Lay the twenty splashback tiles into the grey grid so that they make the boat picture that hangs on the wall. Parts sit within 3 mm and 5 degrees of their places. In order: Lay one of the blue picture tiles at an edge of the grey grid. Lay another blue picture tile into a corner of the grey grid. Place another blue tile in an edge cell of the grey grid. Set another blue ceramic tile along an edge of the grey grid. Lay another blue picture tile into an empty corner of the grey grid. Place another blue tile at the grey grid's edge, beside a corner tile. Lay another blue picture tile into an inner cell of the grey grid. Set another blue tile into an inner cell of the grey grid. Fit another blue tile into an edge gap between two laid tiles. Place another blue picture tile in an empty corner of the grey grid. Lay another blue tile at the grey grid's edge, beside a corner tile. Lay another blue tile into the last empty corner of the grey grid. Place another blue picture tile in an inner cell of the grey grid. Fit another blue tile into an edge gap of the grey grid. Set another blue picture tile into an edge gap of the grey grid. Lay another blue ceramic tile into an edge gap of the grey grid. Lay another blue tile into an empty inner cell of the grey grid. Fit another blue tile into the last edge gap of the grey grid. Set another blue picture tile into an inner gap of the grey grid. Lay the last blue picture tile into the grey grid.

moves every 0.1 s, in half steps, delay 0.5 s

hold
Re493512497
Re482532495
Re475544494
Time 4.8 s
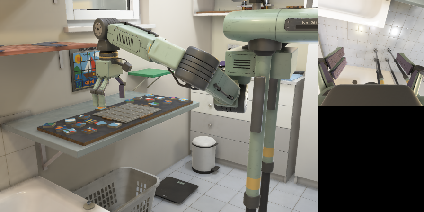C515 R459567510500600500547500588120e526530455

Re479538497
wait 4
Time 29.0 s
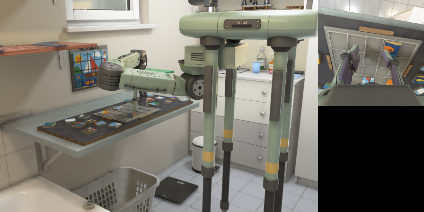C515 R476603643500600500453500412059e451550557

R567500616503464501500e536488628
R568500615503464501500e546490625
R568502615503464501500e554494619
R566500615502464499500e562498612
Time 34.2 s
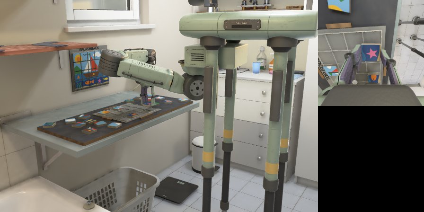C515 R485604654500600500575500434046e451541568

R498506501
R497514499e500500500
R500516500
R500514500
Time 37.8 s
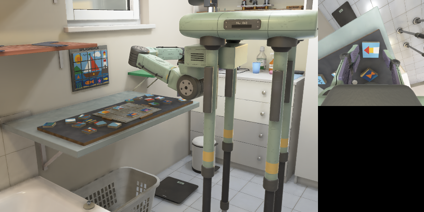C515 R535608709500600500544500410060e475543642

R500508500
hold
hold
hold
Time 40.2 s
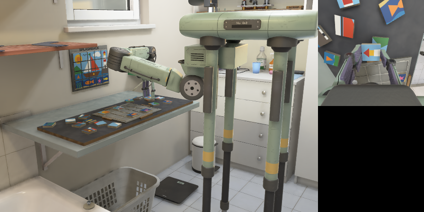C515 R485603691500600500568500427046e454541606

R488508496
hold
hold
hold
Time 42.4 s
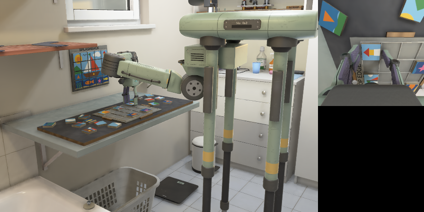C515 R459609682500600500579500439059e450545592

R577500577500498500500e527498584
R582500581502496499500e532500588
R581500579e538504590
R579500580e543504586
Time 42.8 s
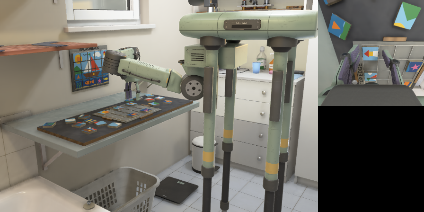C515 R463603686500600500579500439059e451543597

R578502578500498500500e549506585
R569508568e545508571
R554516551503498501500
R532520532503498501500
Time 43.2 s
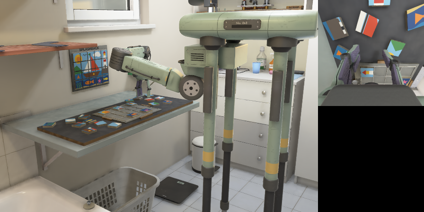C515 R477603700500600499580500440059e457542614

R519518519
R508510509
hold
hold
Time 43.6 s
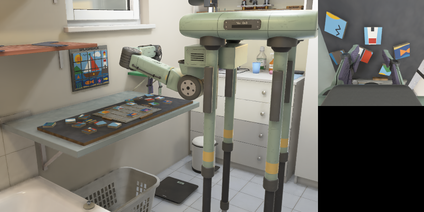C515 R493604716500600499581499442059e467543632

hold
hold
R497514499
R497524499
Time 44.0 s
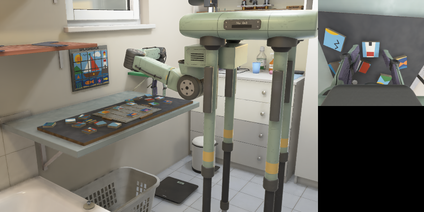C515 R499607722500600500582500443059e470545637

R497526499
R500516500500502500482
hold
hold
hold
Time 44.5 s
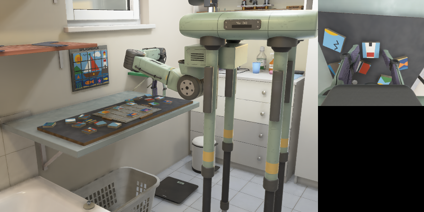C515 R499609722500600500582500443059e469546637

R500500500
hold
R500498500500498500492
R500486500
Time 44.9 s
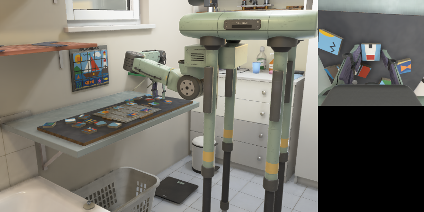C515 R499612722500600500581500442048e469548637

R499472498500502500500e502482496
R492464488500512500500e497476488
R482464476500524500500
R470474453499544498500
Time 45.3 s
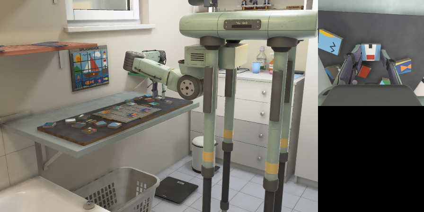C515 R499612722500600500581500442047e469548637

R458482434499564498500e457496435
R446492416500580500500e447500417
R441496407500590500500e447504406
R441500403498594501500e451514403
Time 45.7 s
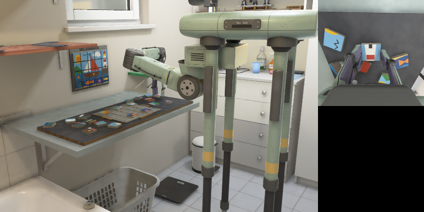C515 R498607721500600500578500438046e469545636

R441502403498594501500e458518404
R441500403498594501500e463520400
R441502407497590499500e470522401
R449506419497580499500e479522414
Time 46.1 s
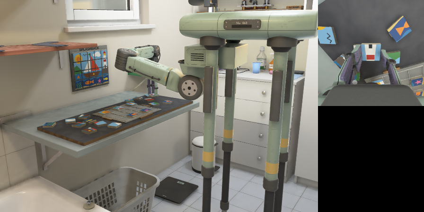C515 R489603706500600501541501409046e461544623

R460512438498562501500e486520433
R474514459498540501500e492516458
R486512478500522500500
R495508492500510500500
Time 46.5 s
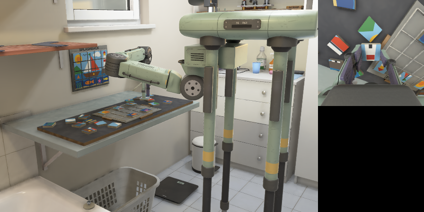C515 R477603686500600501476501403046e451547603

hold
hold
hold
R498508501
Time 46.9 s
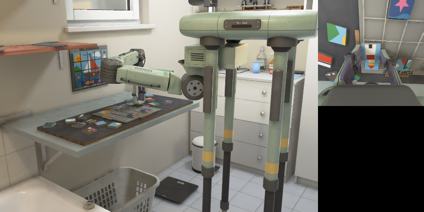C515 R470606675500600500441500419046e448551588

R497516502497500499500
R498518501
R501514502
R501508502
R500504500500500500512
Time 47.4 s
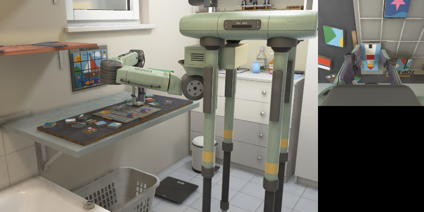C515 R469606674500600500439500421046e448552586

hold
hold
hold
R500498500
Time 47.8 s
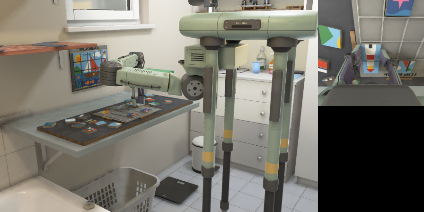C515 R469610674500600499439499421046e448554587

R500488500
R501478502500498500500
R506470513500490500500
R510470527500478500500e506476525
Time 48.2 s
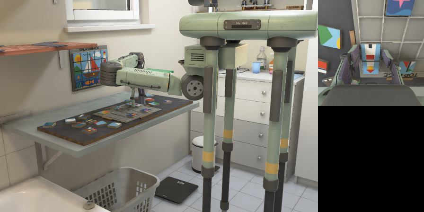C515 R469610674500600499439499421059e448554587

R518480550500458500500e511474550
R528492570501440502500e515478569
R534500587501426502500e521484586
R538500597501418502500e529484595
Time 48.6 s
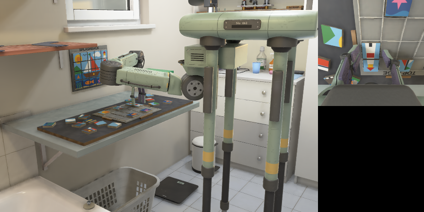C515 R469608674500600499439499421059e448553587

R537500600500414500500e536486598
R537502595502416499500e538490590
R531508582503428501500
R525516565501444502500
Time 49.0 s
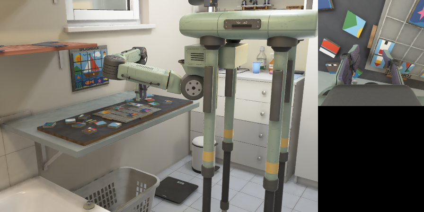C515 R473603684500600499463499407059e450549597

R515522543501464502500
R508518523503478501500
R503510508
hold
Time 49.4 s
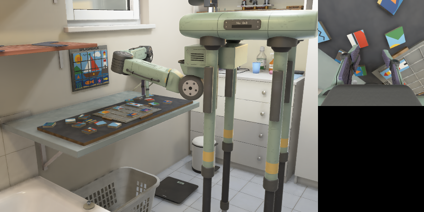C515 R481604706501600499528499404059e457546617

R501502502500500500500
R500500500
R500502500
R500512500
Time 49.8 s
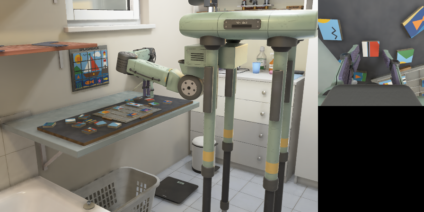C515 R484607714500600500550500413059e461548626

R500522500
R500524500e499504498
R500516500500500500482
R500506500
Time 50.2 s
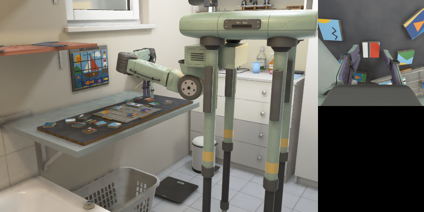C515 R484608714500600500550500414059e461548627

hold
hold
hold
hold
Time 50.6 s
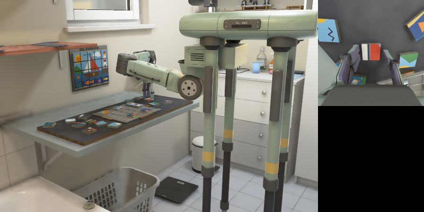C515 R484612714500600500550500414059e461549627

R500498500500500500492
R500486500
R499474498500498500500
R495464489500490500500
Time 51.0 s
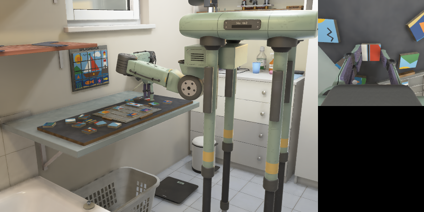C515 R484612714500600500550500414047e461549627

R486464474500476500500
R473472451500454500500e480472449
R462482429499434498500e472472430
R456492412499420498500e470474415
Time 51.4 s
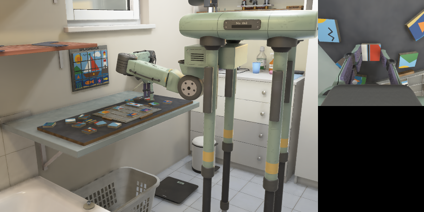C515 R484610714500600500550500414046e461549627

R452498405499412498500e471474402
R447500398500406500500
R448500400499408498500e476500399
R450500402497408499500e481508399
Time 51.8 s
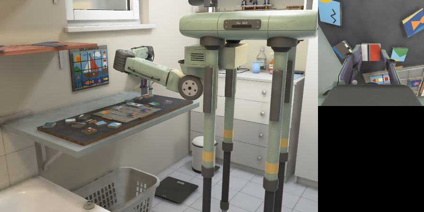C515 R481604709500600500565500424046e459545621

R448500400497406499500e491496397
R450498402498408501500e498492397
R451500403500410500500e500510398
R456506416499422498500
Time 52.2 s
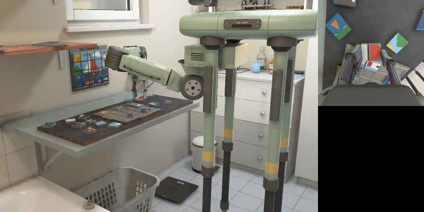C515 R470603687500600501598500482046e453539601

R464512433499436498500
R478514457498458501500
R489512479498478501500
R496508490500492500500
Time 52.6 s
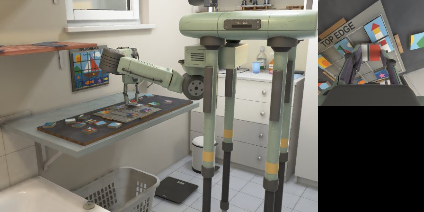C515 R460603667499600500589500546046e451539579

hold
R500500500500500500500
hold
hold
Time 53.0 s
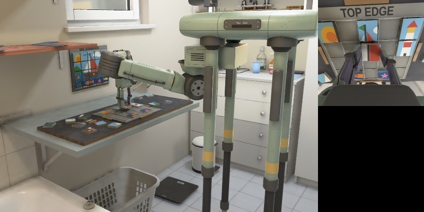C515 R454606654500600500563500577046e452541564

R500508500
R500516500
R498518501
R498512501
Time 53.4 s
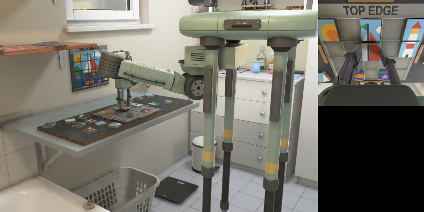C515 R454606654500600500562500579046e452541563

R500508500
R502504499500498500512
R500502500
hold
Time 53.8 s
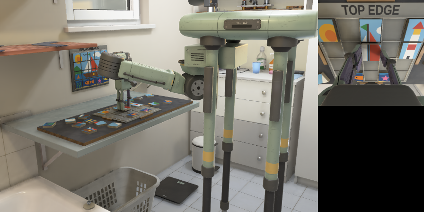C515 R454608654500600500562500579046e452542563

hold
R500498500
R500488500
R499478498
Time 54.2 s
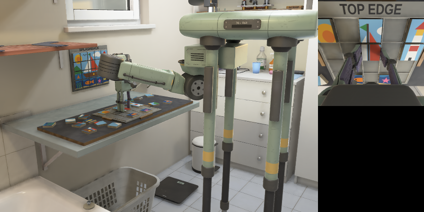C515 R454610654500600500561500579051e452543563

R495470489500504500500e508482490
R487468473500506500500
R477478448500510500500
R467492429500514500500
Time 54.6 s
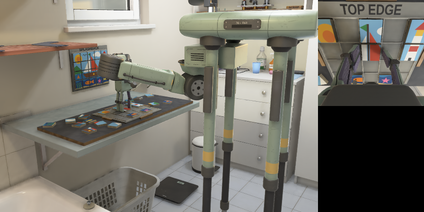C515 R453610654500600500561500579059e452543564

R458502411500516500500e526508417
R452502402500518500500
R451500396500520500500
R452500398497520499500e537520420
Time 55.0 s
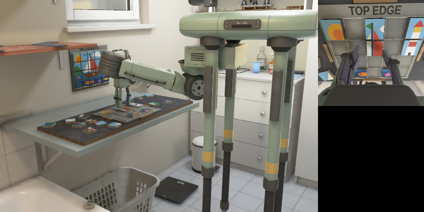C515 R452604650500600500563500577059e453540561

R451500396497520499500e542514424
R453500400498520501500e542516431
R459508413500516500500e536520441
R468518435500512500500e526518460
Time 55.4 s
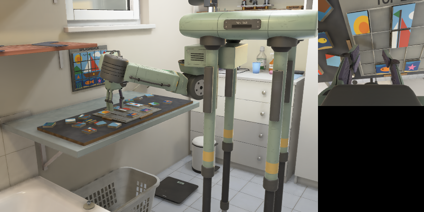C515 R443603632500600501572500569059e458542544

R478522457498508501500
R488518474498506501500
R496510490
hold
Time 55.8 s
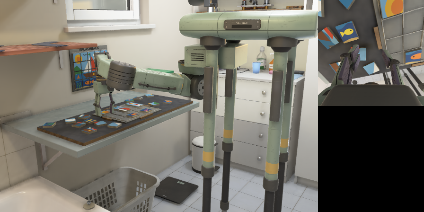C515 R433603610500600500581500558059e466547528

R500500500
hold
hold
hold
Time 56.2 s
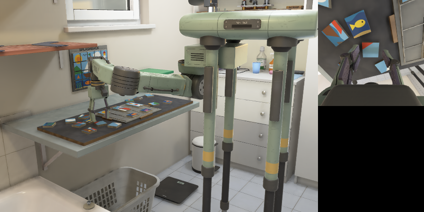C515 R430607603500600500584500554059e471550522

R500512500
R500524500
R500526500
R498516501500500500482
hold
R500502500
